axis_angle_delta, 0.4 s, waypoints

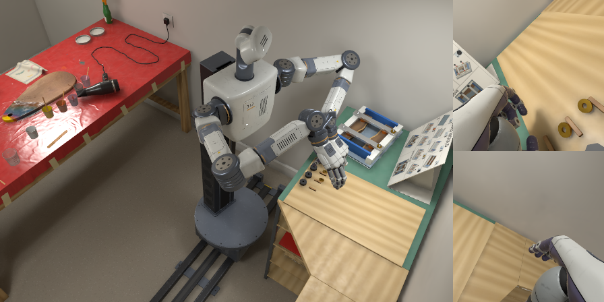R 551 -73 1222, 0 0 -100, 100 0 0, 96, tips 15 -12 123, 21 106 124, 4 106 125, -13 107 122, -28 104 102. L 419 256 900, 0 0 -100, -100 -7 0, 20, tips 17 -22 106, 17 -71 108, 6 -44 74, -10 -40 66, -22 -39 60. Base. Camera 934 -936 2296, -49 46 -74, 68 73 1

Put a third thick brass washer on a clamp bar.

right position: 0.0 0.0 0.0
left position: -1.4 -3.8 -1.6; rotation: -0.13 0.09 -0.99 2.5; gripper: 2.0; thumb: 0.0 0.0 0.0; middle: 0.0 0.0 0.0; ring: 0.0 0.0 0.0; little: 0.0 -0.1 0.0
base: 0.0 0.0 0.0
